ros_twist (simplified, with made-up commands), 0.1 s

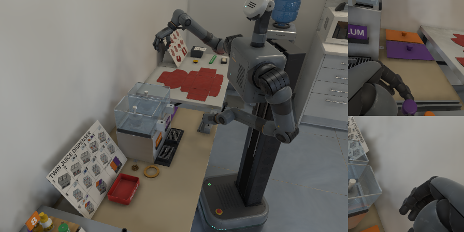R 449 -429 504, 9 1 -100, 98 18 9, 31, tips 16 23 123, 26 70 125, 6 71 124, -13 40 66. L 176 -194 107, -31 -65 -69, -93 35 10, 6, tips 14 -30 123, 25 -61 124, 6 -44 65, -13 -41 58. Base. Camera 644 1095 1115, -14 -79 -59, -99 17 1

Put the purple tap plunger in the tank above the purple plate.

right_twist: {linear: {x: 0.000, y: 0.000, z: 0.000}, angular: {x: 0.00, y: 0.00, z: 0.00}}
right_gripper: {position: 0.031}
right_thumb: {thumb_x: 0.000, thumb_y: 0.000, thumb_z: 0.000}
right_index: {index_x: 0.000, index_y: 0.000, index_z: 0.000}
right_middle: {middle_x: 0.000, middle_y: 0.000, middle_z: 0.000}
right_ring: {ring_x: 0.000, ring_y: 0.000, ring_z: 0.000}
left_twist: {linear: {x: 0.051, y: 0.050, z: 0.045}, angular: {x: 0.00, y: 0.00, z: 0.00}}
left_gripper: {position: 0.000}
left_thumb: {thumb_x: 0.000, thumb_y: 0.000, thumb_z: 0.000}
left_index: {index_x: 0.000, index_y: 0.000, index_z: 0.000}
left_middle: {middle_x: 0.000, middle_y: 0.000, middle_z: 0.000}
left_ring: {ring_x: 0.000, ring_y: 0.000, ring_z: 0.000}
cmd_vel: {linear: {x: 0.000, y: 0.000}, angular: {z: 0.00}}
